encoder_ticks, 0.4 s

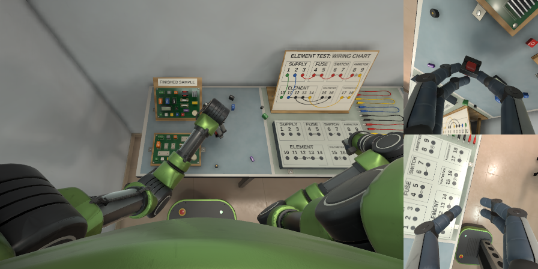R joints 57 -4 133 24 -102 106, 299 -551 205, -5 -42 -90, -94 -29 19, 34, tips 0 -26 145, 12 25 146, -12 25 146. L joints -37 11 93 -22 -84 -108, 481 -81 62, -8 -29 -95, 84 49 -22, 16, tips 0 18 143, 12 -24 147, -12 -7 142. Torso joints 667. Base. Head 0 65. Camera 93 -2 851, 42 0 -91, 0 -100 0
2702,2008,3563,2322,893,3249,34,0,-26,145,12,25,146,-12,25,146,1625,2170,3104,1802,1098,818,16,0,18,143,12,-24,147,-12,-7,142,667,0,0,2048,2047,2788

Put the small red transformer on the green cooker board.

2702,2008,3562,2322,893,3249,34,0,-27,145,12,25,147,-12,25,146,1667,2075,3205,1633,900,1195,1,0,5,138,12,-3,140,-12,-7,142,667,0,0,2048,2047,2788
